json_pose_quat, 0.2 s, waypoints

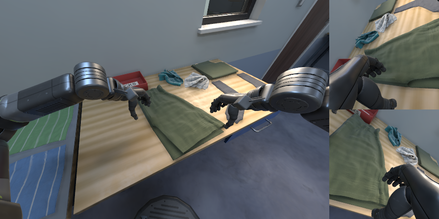R 455 -163 932, -3 6 -100, 91 40 0, 68, tips 15 5 125, 21 88 126, 4 88 125, -13 89 122, -28 91 109. L 462 151 931, -1 -9 -100, -93 36 -3, 68, tips 15 -6 124, 21 -88 125, 4 -88 125, -12 -89 122, -27 -90 109. Base. Head 7 37. Camera 159 11 1267, 68 10 -72, 12 -99 -2
{"right": {"position": [0.455, -0.163, 0.932], "rotation": [0.028, -0.546, -0.837, -0.017], "gripper": 0.068, "thumb": [0.015, 0.005, 0.125], "index": [0.021, 0.088, 0.126], "middle": [0.004, 0.088, 0.125], "ring": [-0.013, 0.089, 0.122], "little": [-0.028, 0.091, 0.109]}, "left": {"position": [0.462, 0.151, 0.931], "rotation": [0.028, 0.565, -0.824, 0.034], "gripper": 0.068, "thumb": [0.015, -0.006, 0.124], "index": [0.021, -0.088, 0.125], "middle": [0.004, -0.088, 0.125], "ring": [-0.012, -0.089, 0.122], "little": [-0.027, -0.090, 0.109]}, "base": [0.000, 0.000, 0.000], "head": [0.123, 0.650]}

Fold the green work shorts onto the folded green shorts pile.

{"right": {"position": [0.451, -0.158, 0.934], "rotation": [0.032, -0.573, -0.819, -0.025], "gripper": 0.067, "thumb": [0.015, 0.005, 0.124], "index": [0.021, 0.088, 0.125]}, "left": {"position": [0.451, 0.161, 0.933], "rotation": [0.034, 0.573, -0.818, 0.027], "thumb": [0.015, -0.005, 0.124], "index": [0.021, -0.087, 0.125], "middle": [0.004, -0.089, 0.125]}, "head": [0.125, 0.650]}
